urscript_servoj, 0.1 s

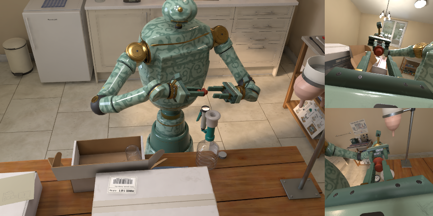R joints 52 53 -34 123 129 -58 -17, 416 -89 477, 14 96 -23, 99 -14 1, 20. L joints 41 21 -33 104 143 -62 -46, 424 -22 459, -12 -96 23, -99 13 0, 46. Torso joints 390. Base. Camera 1347 -737 1285, -70 35 -63, 44 90 1
servoj([0.9160, 0.9241, -0.5978, 2.1400, 2.2584, -1.0093, -0.2889]) # right
rq_move(208) # right
servoj([0.7171, 0.3740, -0.5846, 1.8105, 2.4882, -1.0809, -0.7987]) # left
rq_move(149) # left
set_torso([0.390])
set_base([0.000, 0.000, 0.0000])

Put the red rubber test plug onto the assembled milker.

servoj([0.9468, 0.9261, -0.6206, 2.1404, 2.2421, -1.0229, -0.2519]) # right
rq_move(216) # right
servoj([0.6636, 0.4511, -0.5092, 1.7819, 2.6207, -1.2057, -0.8307]) # left
set_base([0.000, 0.000, 0.0001])
